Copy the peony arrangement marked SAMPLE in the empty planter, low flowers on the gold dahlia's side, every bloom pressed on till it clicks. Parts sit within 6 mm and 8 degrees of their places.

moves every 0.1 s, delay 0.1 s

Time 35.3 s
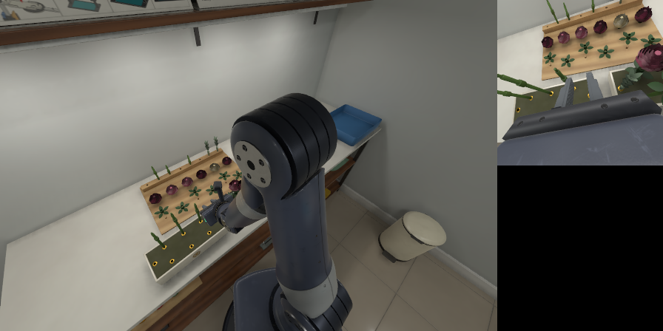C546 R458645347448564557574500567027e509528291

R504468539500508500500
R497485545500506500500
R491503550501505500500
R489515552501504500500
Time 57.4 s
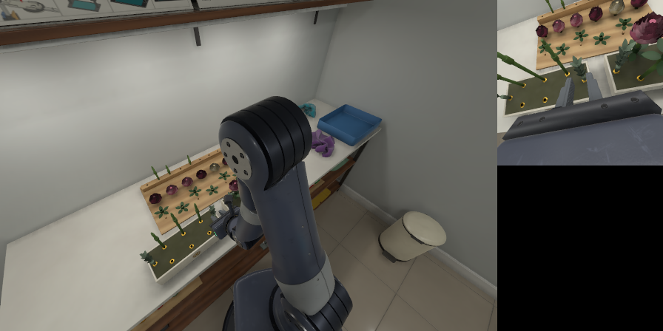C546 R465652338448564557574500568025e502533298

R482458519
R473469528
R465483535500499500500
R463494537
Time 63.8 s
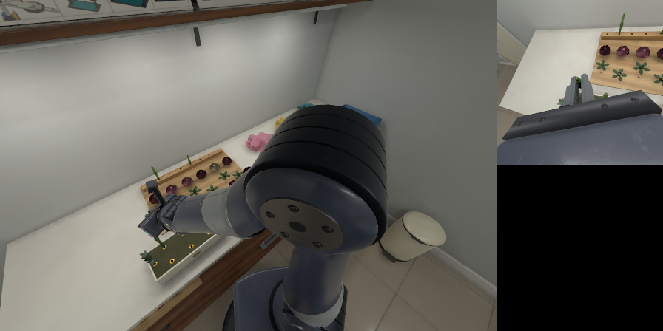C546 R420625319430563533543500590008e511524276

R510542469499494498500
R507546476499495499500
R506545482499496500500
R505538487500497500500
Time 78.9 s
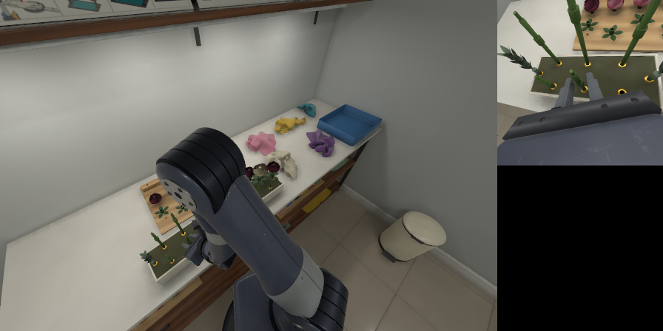C546 R440665317433564537548500587027e482542294

R515489492
R520483490
R519479491500501500500
R513473498500502500500
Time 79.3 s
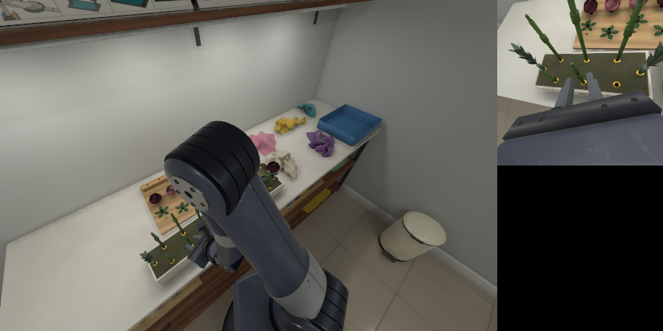C546 R446659313433564537549500587027e487538291

R504464509500503500500
R498458519500504500500
R495458526500505499500
R492466534500507499500
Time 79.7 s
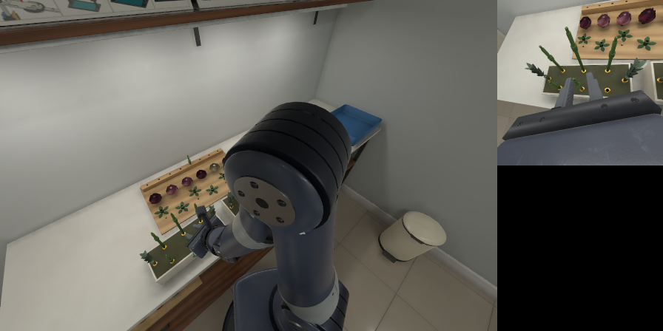C546 R447643319435564541553500585027e507527281

R490476542500508500500
R488487548500508500500
R488496551500508500500
R488502552500508500500
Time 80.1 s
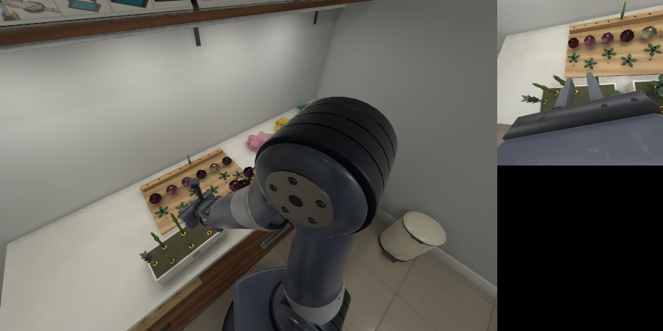C546 R442634337440565548562500578027e514524279

R488504552501508501500
R489506551501507501500
R489507550500506500500
R488508550500506500500
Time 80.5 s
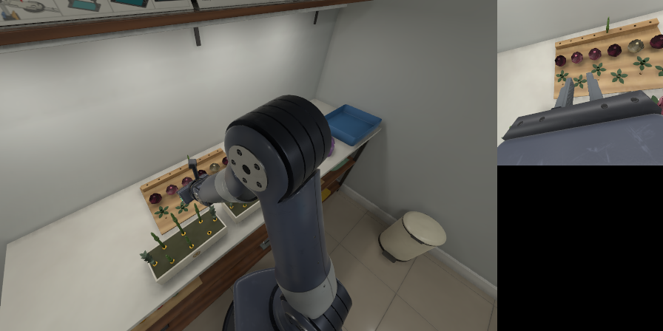C546 R436636360446564554570500571027e505529291

R488509550501505500500
R489511549501505500500
R489514549501504501500
R489517548501504501500
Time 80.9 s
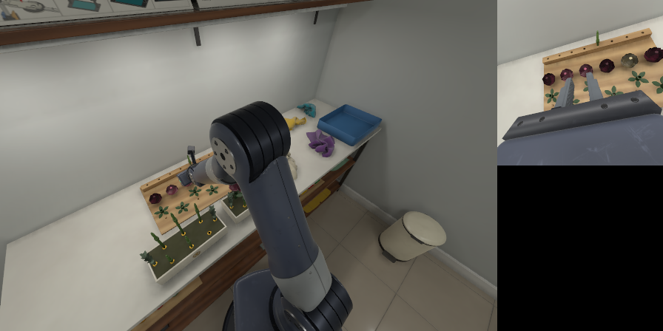C546 R431640379450565557575500566027e498538304

R489520547502504501500
R490522544501503501500
R490525542499503500500
R490526542498503499500
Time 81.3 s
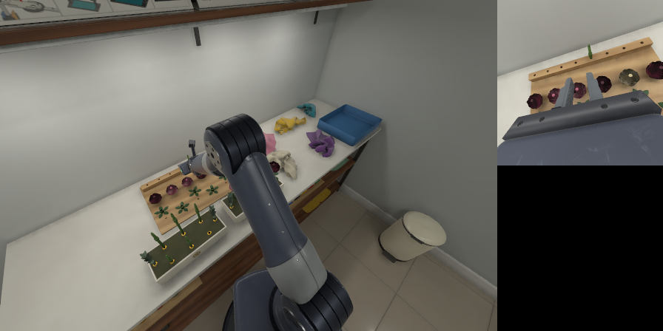C546 R425650402453564561579500562027e491550317

R490526542500503499500
R491522535501502500500
R494518527501502501500
R497510517
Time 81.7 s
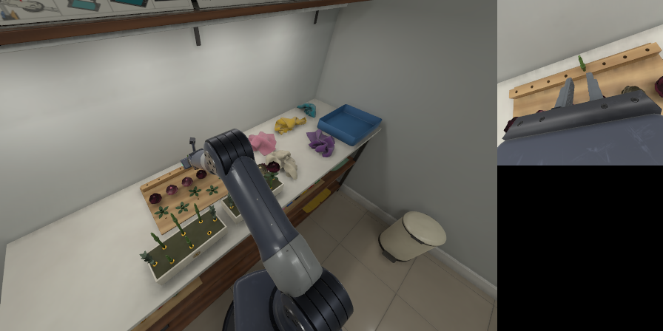C546 R420661419455565562581500559027e486567329

R499504506
hold
hold
hold
hold
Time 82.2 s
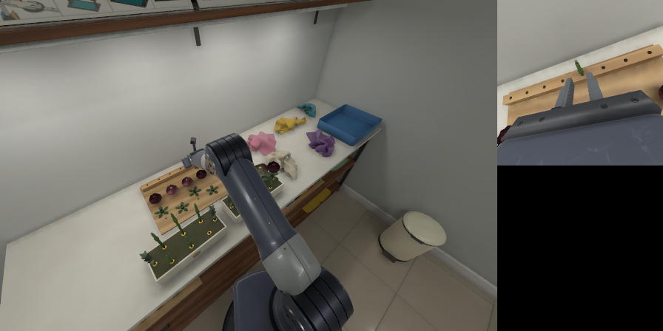C546 R420663422455564562581500558027e485572331

hold
R501498498
hold
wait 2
R495505509
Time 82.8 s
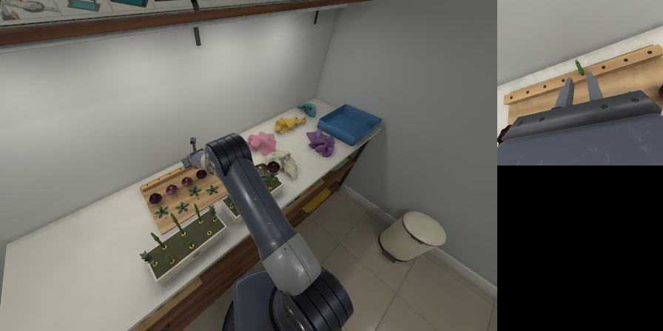C546 R420663421455564562581500558027e485571331

R489511517
R488512518
R490508514
R492507512
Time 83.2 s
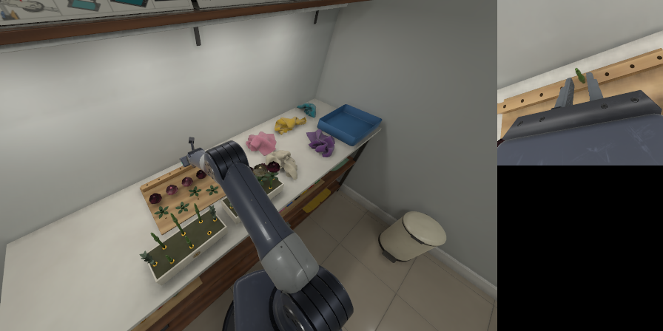C546 R415667428455564562581500558027e483580334

R493507510
R496503506
hold
hold
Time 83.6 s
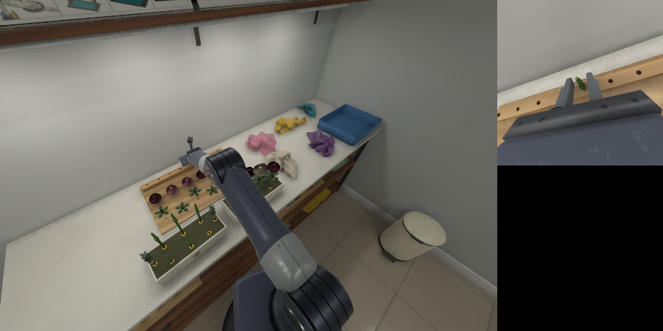C546 R412670431455564562581500558027e481587336

R501499499500500500473
hold
hold
hold
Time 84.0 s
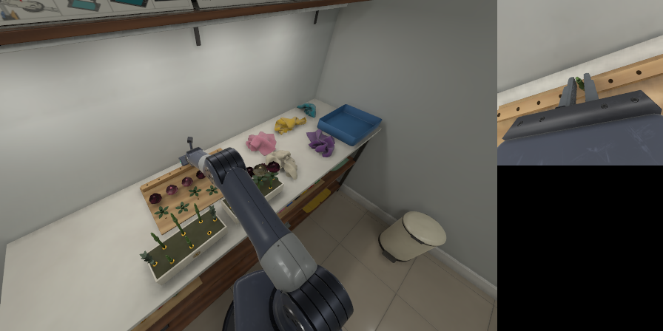C546 R412670431455564562581500558013e481587336

hold
hold
R501497500
R501489500
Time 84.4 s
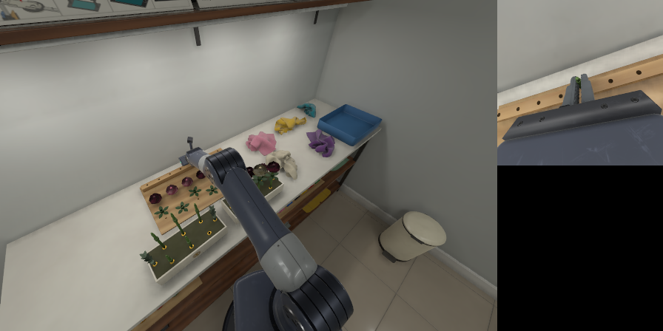C546 R412670431455564562581500558007e481587336

R501479499
R501474499
R502475498
R505477490
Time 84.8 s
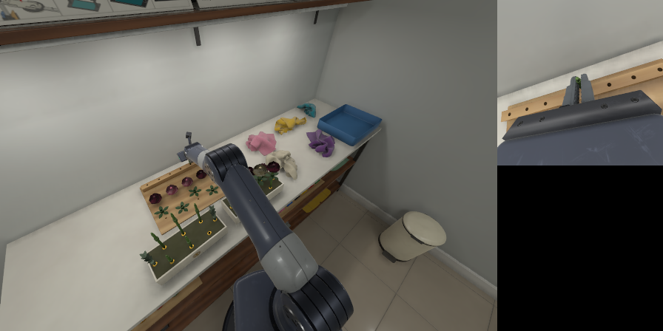C546 R412662431455564562581500558007e482583335

R509479480500499500500
R514479469
R518479460500499500500
R519478455500498500500
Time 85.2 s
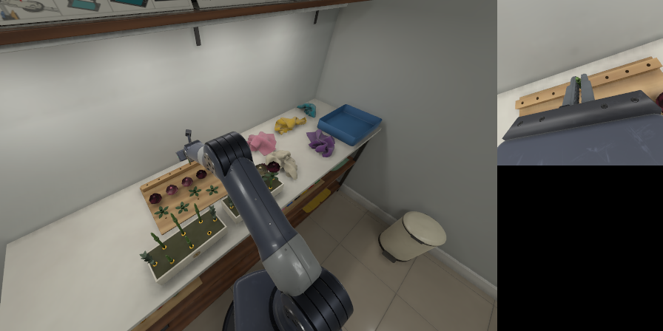C546 R416654424455564562581500559007e485570330

R519479455
R520479455499498499500
R520479455499497499500
R519479455501498501500
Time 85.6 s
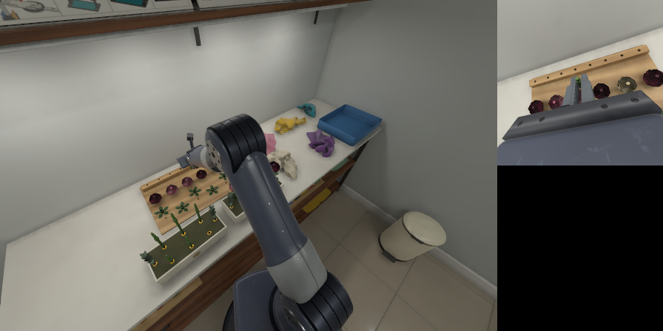C546 R425643402453564561579500561007e491551318

R519479454502498502500
R519479454501497501500
R519479454499497500500
R519479455499497499500
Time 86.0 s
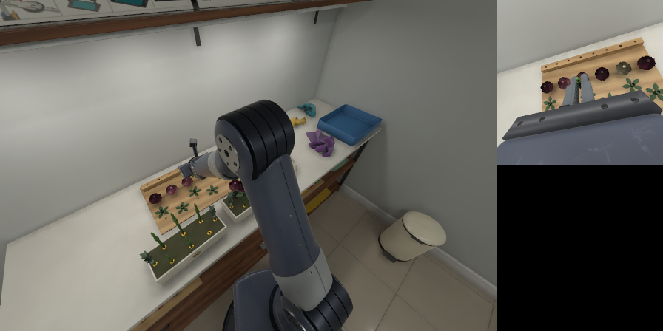C546 R432636385450562560577500564007e499537305

R519479455499497499500
R518479455500497500500
R519480455500497501500
R519486454500496500500
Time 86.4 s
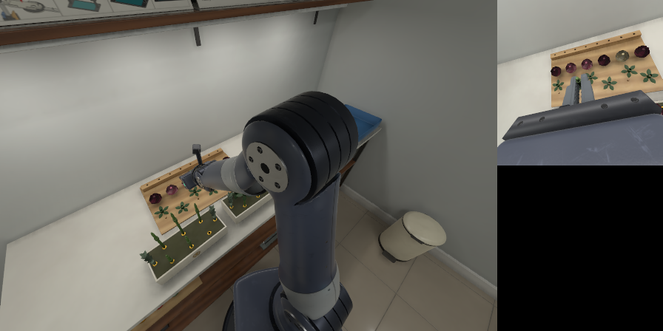C546 R440626366448563557574500567007e511527289

R519493452499495499500
R518507455499495499500
R516521459499495499500
R513534467499496500500
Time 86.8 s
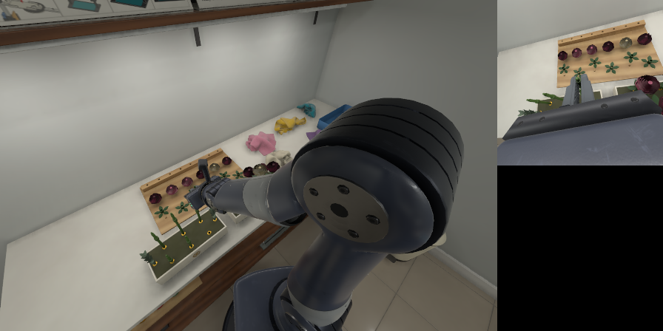C546 R450625344444564553569500573007e521523276

R510543475499497500500
R507546482500498500500
R506545484500498500500
R506537487500498500500
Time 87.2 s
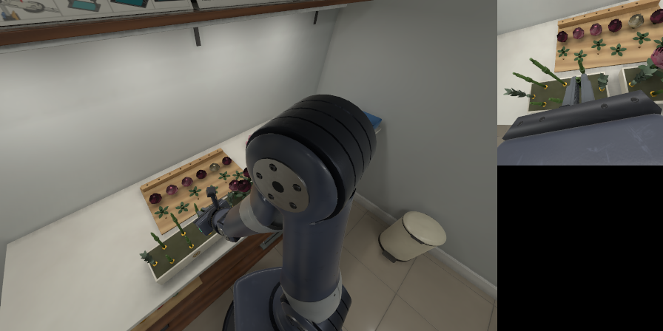C546 R454644333442564551566500575007e512526283

R505526491
R503514495
hold
hold
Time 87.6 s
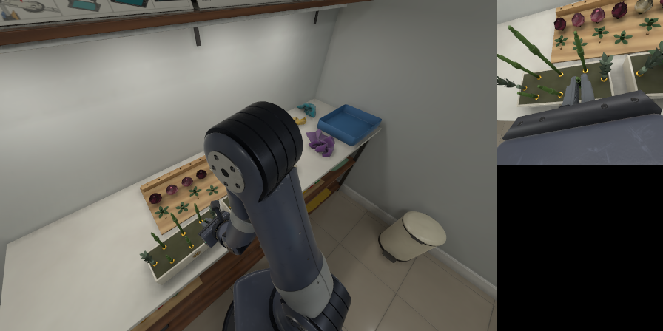C546 R455654330442564550565500576007e499532293

hold
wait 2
R501500501
hold
hold
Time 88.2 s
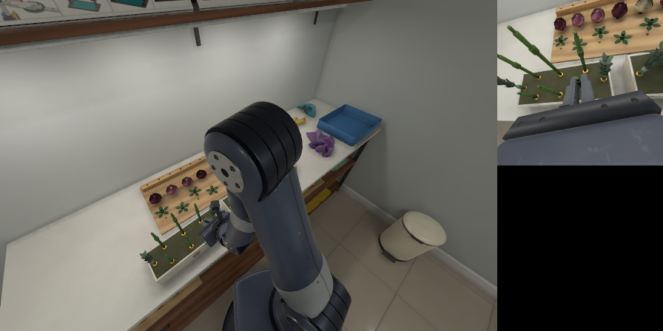C546 R455654330442564550565500576007e499533293

hold
R500505500
R500509500
R500511500
R501510500
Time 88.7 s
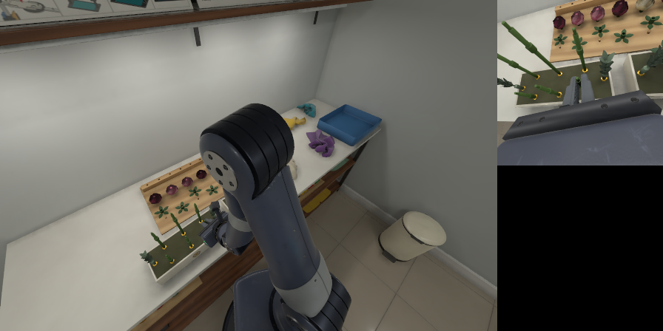C546 R455656330442564550565500576007e496534295

R501512500
R501513500
R501515500
R501513500
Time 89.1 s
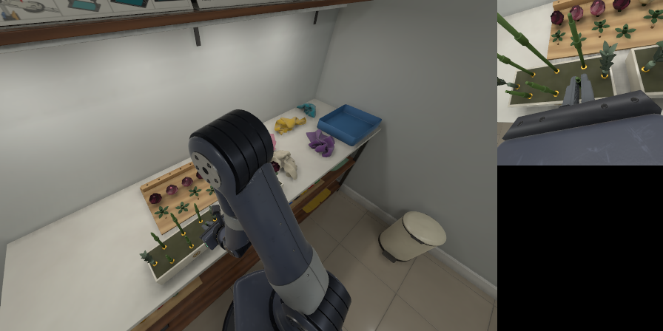C546 R455661330442564550565500576007e490540300

R501508500
hold
hold
R501499500500499500520
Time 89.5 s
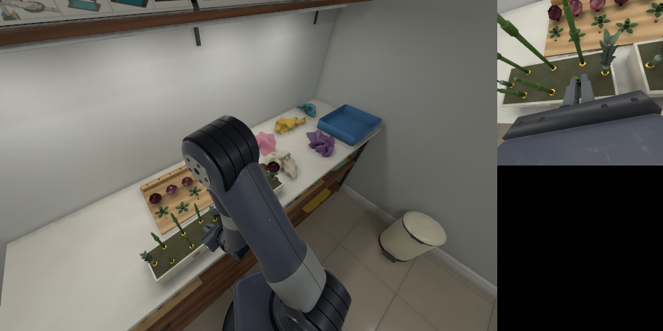C546 R455666330442564550565500576007e487543303

hold
hold
hold
R501498499
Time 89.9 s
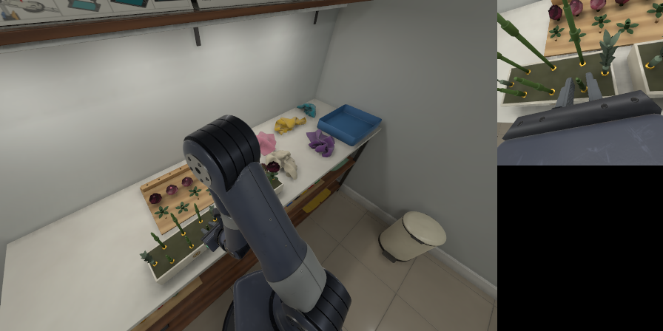C546 R455666330441564549564500577025e487543304

R504488497
R506476495
R508471495
R507470498499501500500
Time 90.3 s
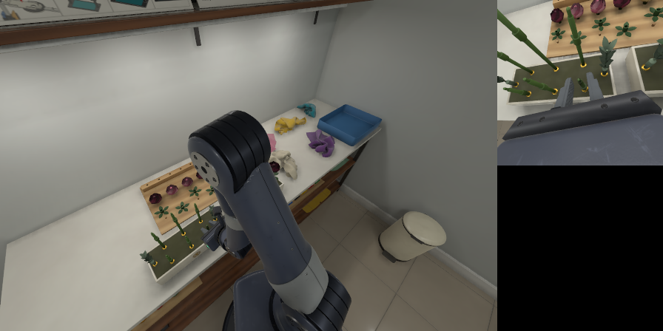C546 R456660329441564549564500577027e492538299

R506468508498503498500
R504467519496505495500
R503474533493508493500
R503483544491509491500
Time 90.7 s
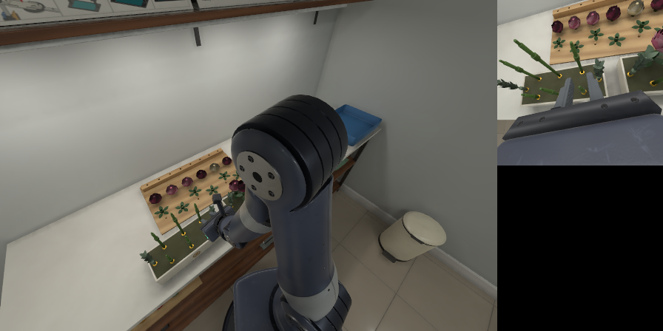C546 R458647333446568549567500574027e510526286

R505492551490510490500
R506498551489510490500
R506501551488509491500
R506504551488508491500
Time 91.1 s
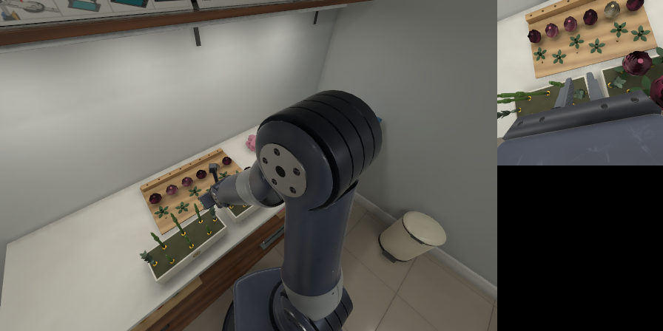C546 R459642353463581545577500564027e513526288

R505511549489505491500
R504516546490501491500
R503517541491494492500
R502516536492488493500
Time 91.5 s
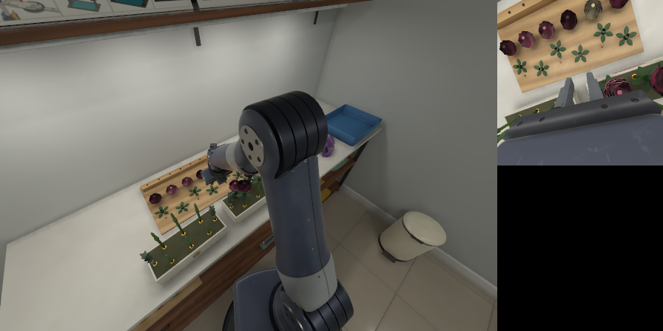C546 R461646375477592531581500558027e508534304

R502516531493486494500
R502518530493485494500
R502520529494484494500
R502523529495484493500
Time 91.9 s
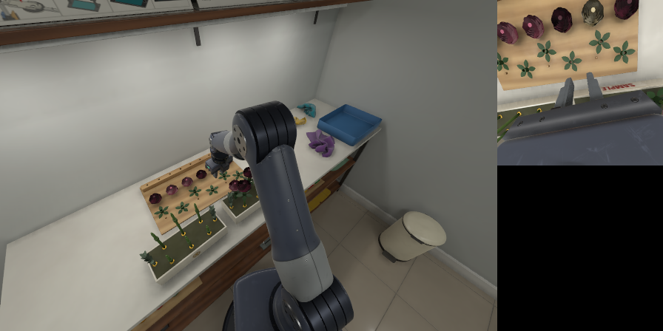C546 R461654390482597516568500573027e503546320

R503525529496485493500
R503526528496485493500
R503526529496485493500
R502524528497485493500
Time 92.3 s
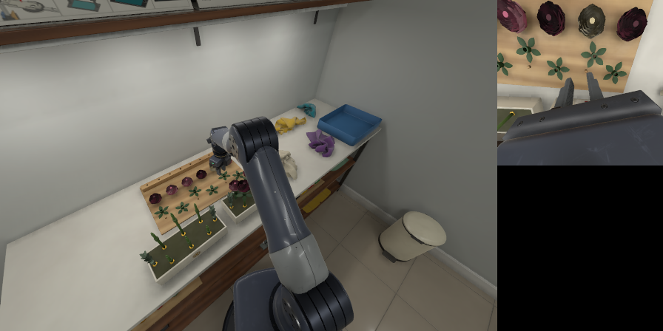C546 R462665402491599505548500588027e499563334

R502519522498488494500
R502513515499492496500
R502507508500496498500
hold
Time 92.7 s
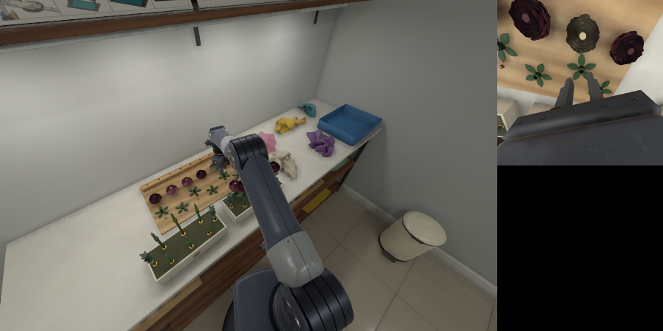C546 R463674412499600499532501595027e496581342

hold
hold
hold
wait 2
R501498498
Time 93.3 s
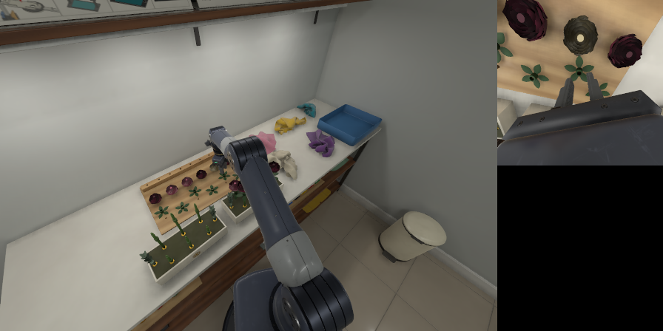C546 R463675413500600500531500595027e496582343

hold
hold
hold
R500510500
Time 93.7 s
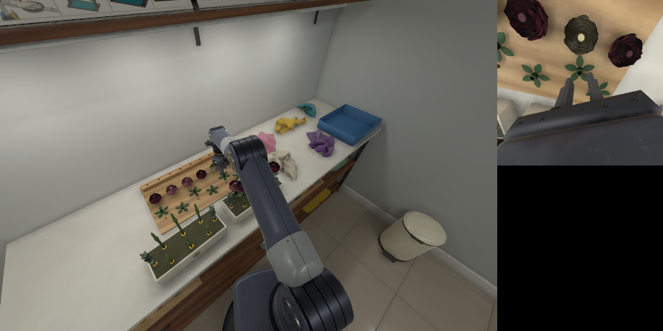C546 R463675413500600500531500595027e496581343

R500521500
R501523499
R501517499
R501509499
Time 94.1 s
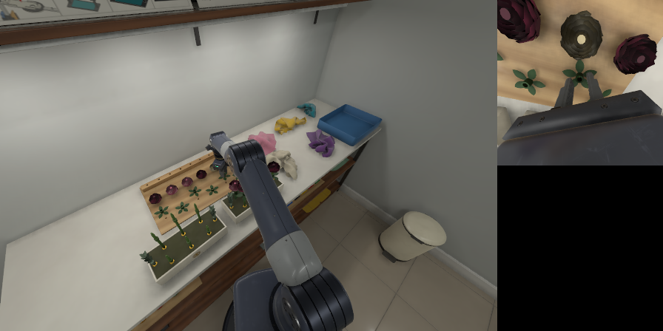C546 R463683413500600500531500595027e496586344

hold
hold
R501499499500500500473
hold
hold
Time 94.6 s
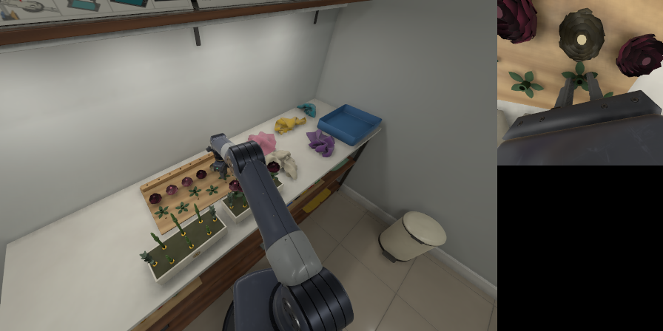C546 R463685413500600500531500595027e495587344

hold
hold
hold
R501497500
R501488499
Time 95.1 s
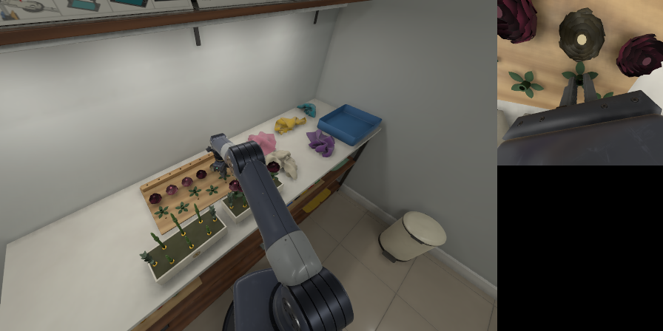C546 R463685413500600500531500595015e495587344

R500479498
R498475490500502500500
R495474480500504500500
R491471470500506500500
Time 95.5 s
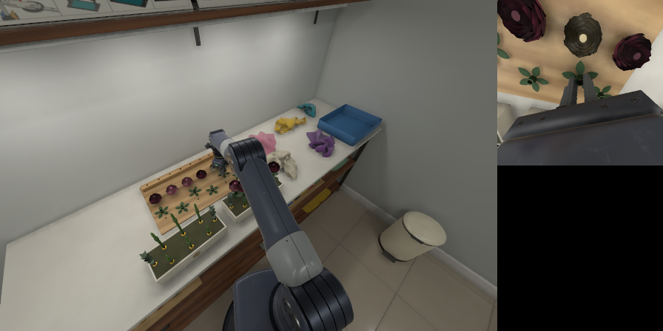C546 R462677411500600500532500595015e496581342

R489469462500507500500
R488467458500508500500
R488466458500508500500
R487466458499508500500
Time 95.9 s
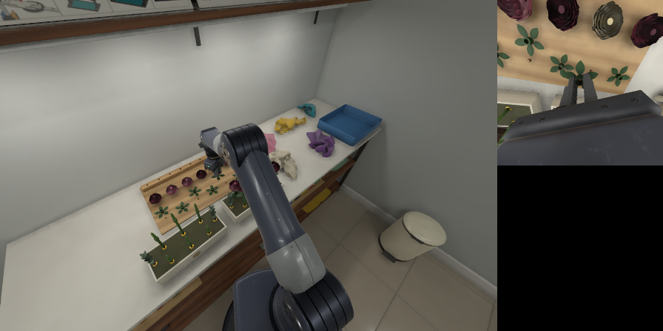C546 R457664396500600501541500591015e494563332

R488467458499508500500
R488467458499507500500
R488466458500506500500
R488467459500506500500
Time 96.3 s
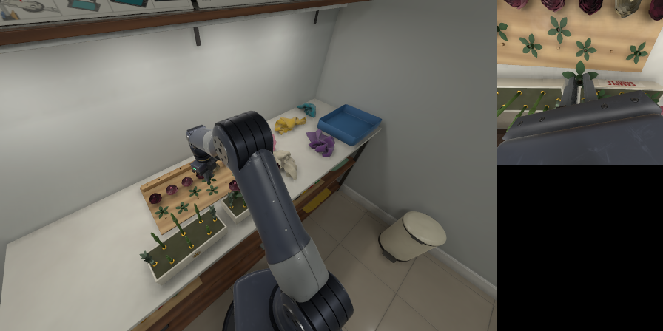C546 R451650378500600500552500585015e495549318

R488467458499507500500
R487468458499506500500
R487470458500506500500
R487473456500506500500
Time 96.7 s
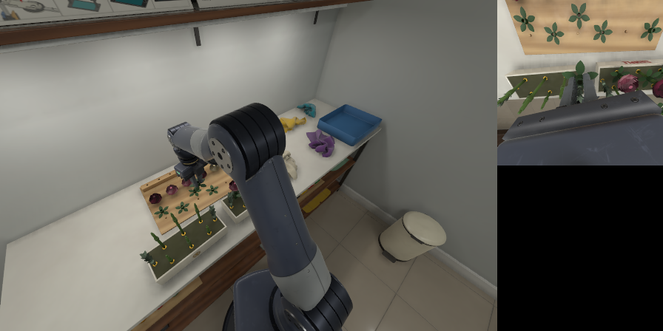C546 R446637362500600500559500581015e497538304

R486476454499505500500
R485481452499505500500
R485487450499505500500
R485494450500505500500
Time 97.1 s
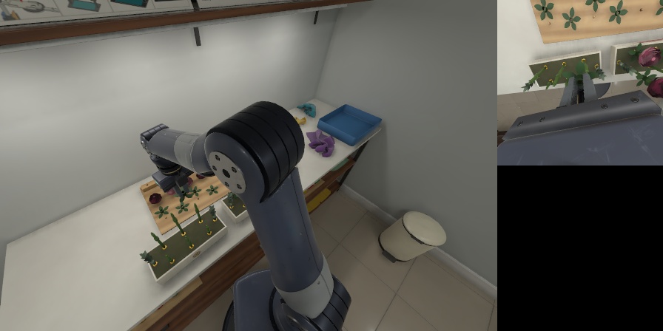C546 R439625339500600500567500575015e500532291

R485501449500505501500
R485510451500504501500
R486519454499503500500
R489529461499503500500
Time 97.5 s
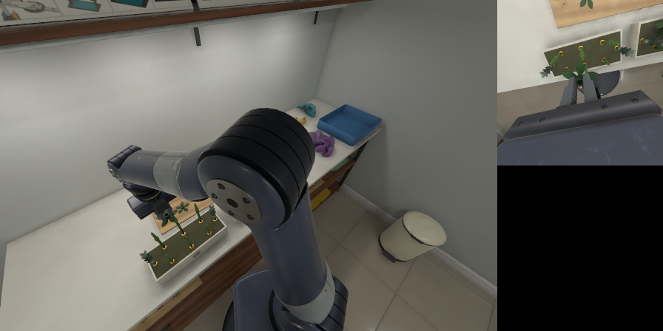C546 R433625320500600501571499570015e500529282

R491536468
R494532478500502501500
R496523485
R499512492
